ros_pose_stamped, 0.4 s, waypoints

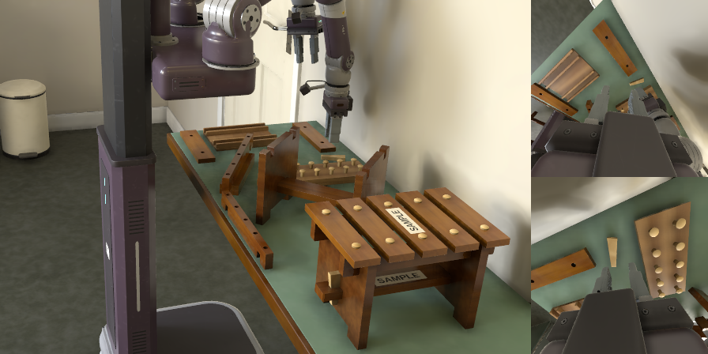R 440 13 80, -1 -1 -100, -19 -98 1, 33. L 422 182 257, 10 -13 -99, 66 -73 16, 36. Base. Camera -455 -1730 842, 34 84 -42, 94 -35 5
right_pose: {position: {x: 0.4395, y: 0.0132, z: 0.0803}, orientation: {x: 0.995, y: -0.095, z: -0.004, w: 0.003}}
right_gripper: {position: 0.0334}
left_pose: {position: {x: 0.4222, y: 0.1825, z: 0.2570}, orientation: {x: 0.930, y: 0.358, z: 0.023, w: 0.077}}
left_gripper: {position: 0.0364}
base: {forward: 0.0000, left: 0.0000, turn_left: 0.000}

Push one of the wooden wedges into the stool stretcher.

right_pose: {position: {x: 0.4407, y: 0.0287, z: 0.0523}, orientation: {x: 0.984, y: -0.180, z: 0.000, w: -0.002}}
left_pose: {position: {x: 0.4002, y: 0.2230, z: 0.2556}, orientation: {x: 0.926, y: 0.378, z: -0.004, w: -0.003}}
base: {forward: 0.0000, left: 0.0001, turn_left: 0.000}
